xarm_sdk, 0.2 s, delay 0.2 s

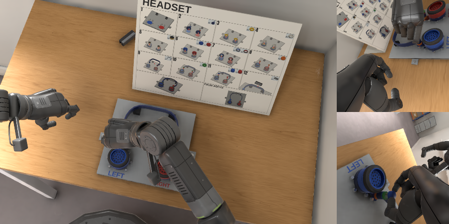R 401 -24 60, 36 10 -93, -26 97 0, 5, tips 18 32 106, 18 60 108, 7 45 64, -10 42 57, -22 41 52. L 400 139 102, 0 0 -100, -64 77 0, 14, tips 18 -27 106, 17 -67 108, 6 -43 74, -10 -40 66, -22 -39 59. Base. Camera 116 -204 1083, 35 6 -93, 21 -98 1
right.set_servo_cartesian([400.5, -24.2, 60.4, 179.9, 22.0, -165.0])
right.set_gripper_position(46)
right.move_thumb(18.0, 32.3, 106.1)
right.move_index(18.1, 60.4, 108.0)
right.move_middle(6.7, 44.5, 64.1)
right.move_ring(-9.7, 41.5, 57.4)
right.move_little(-21.7, 40.7, 52.3)
left.set_servo_cartesian([399.8, 138.9, 101.9, -179.8, -0.1, -140.1])
left.set_gripper_position(121)
left.move_thumb(17.5, -26.5, 106.4)
left.move_index(17.3, -67.1, 108.1)
left.move_middle(6.3, -43.3, 74.1)
left.move_ring(-10.1, -40.0, 65.9)
left.move_little(-21.7, -38.8, 59.3)
base.move(0.0, 0.0, 0.0)

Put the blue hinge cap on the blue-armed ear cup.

right.set_servo_cartesian([400.9, -24.1, 52.7, 179.8, 22.0, -165.0])
right.set_gripper_position(0)
right.move_thumb(17.9, 34.3, 104.9)
right.move_index(19.0, 55.5, 106.0)
right.move_middle(6.7, 44.1, 64.4)
right.move_ring(-9.8, 41.3, 57.5)
right.move_little(-21.4, 40.7, 52.3)
left.set_gripper_position(122)
left.move_thumb(17.5, -26.1, 106.4)
left.move_index(17.8, -67.1, 108.1)
left.move_middle(6.3, -43.3, 73.7)
left.move_ring(-10.2, -39.9, 66.0)
left.move_little(-21.0, -39.7, 58.8)
base.move(-0.1, 0.0, 0.0)
